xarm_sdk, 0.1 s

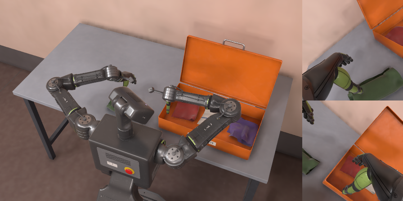R 418 -62 174, 1 4 -100, 100 6 1, 90, tips 15 -6 124, 21 99 125, 4 100 125, -13 100 122, -28 100 105. L 457 203 162, 1 -7 -100, -100 9 -2, 90, tips 15 6 124, 21 -99 125, 4 -99 125, -12 -100 122, -27 -96 107. Base. Camera -748 -467 1562, 61 27 -74, 39 -92 -2
right.set_servo_cartesian([417.7, -61.5, 173.6, 179.5, -2.5, 93.2])
right.set_gripper_position(797)
right.move_thumb(15.2, -5.8, 124.4)
right.move_index(20.8, 98.8, 125.4)
right.move_middle(3.8, 99.6, 125.2)
right.move_ring(-12.8, 99.6, 121.8)
right.move_little(-27.7, 99.8, 104.7)
left.set_servo_cartesian([457.4, 202.8, 162.5, -179.1, -4.1, -95.2])
left.set_gripper_position(799)
left.move_thumb(14.8, 5.9, 124.5)
left.move_index(21.2, -99.2, 125.3)
left.move_middle(3.9, -99.3, 125.2)
left.move_ring(-12.5, -99.7, 121.7)
left.move_little(-26.9, -95.7, 106.6)
base.move(0.0, 0.0, 0.0)

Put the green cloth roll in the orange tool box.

right.set_servo_cartesian([415.3, -16.5, 167.2, 179.7, -2.7, 93.8])
right.set_gripper_position(792)
right.move_thumb(15.3, -5.7, 124.4)
right.move_index(20.8, 98.4, 125.5)
right.move_middle(3.8, 99.7, 125.5)
right.move_ring(-12.7, 99.3, 121.6)
left.set_servo_cartesian([446.9, 237.8, 159.7, -179.1, -4.2, -95.7])
left.move_thumb(14.9, 5.9, 124.5)
left.move_index(21.1, -98.6, 125.4)
left.move_middle(4.0, -99.3, 125.0)
left.move_ring(-12.4, -99.4, 121.4)
left.move_little(-27.7, -99.2, 104.5)
base.move(0.0, -0.1, 0.0)
